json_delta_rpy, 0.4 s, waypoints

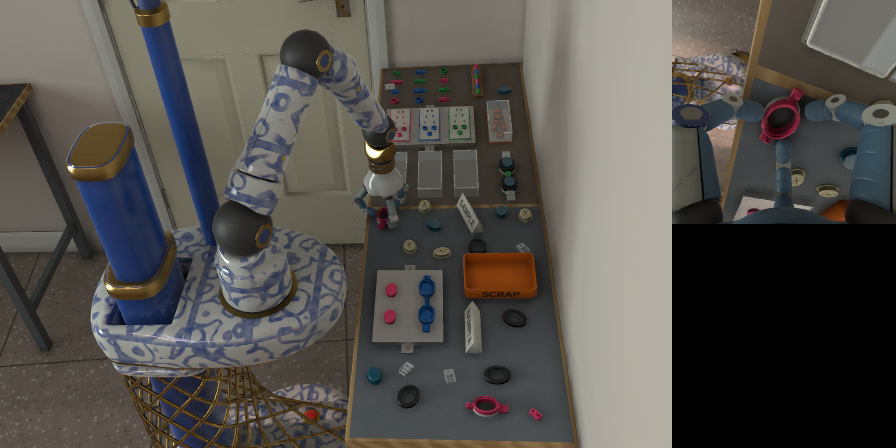R 292 353 767, 0 -1 -100, 99 -16 0, 47, tips 0 -31 132, 27 16 133, -28 15 133. Base. Camera 447 -1066 2035, -14 73 -67, 99 10 -11

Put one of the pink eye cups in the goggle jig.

{"arm": {"position": {"x": 0.0, "y": 0.1, "z": -3.9}, "rotation": {"roll": 0.1, "pitch": -0.1, "yaw": 0.0}, "grip": 0.30, "thumb": {"thumb_x": 0.0, "thumb_y": 2.0, "thumb_z": 1.0}, "index": {"index_x": -3.5, "index_y": -2.0, "index_z": 0.0}, "middle": {"middle_x": 3.0, "middle_y": -1.5, "middle_z": 0.0}}, "base": {"forward": 0.0, "left": 0.1, "turn_left": 0.0}}
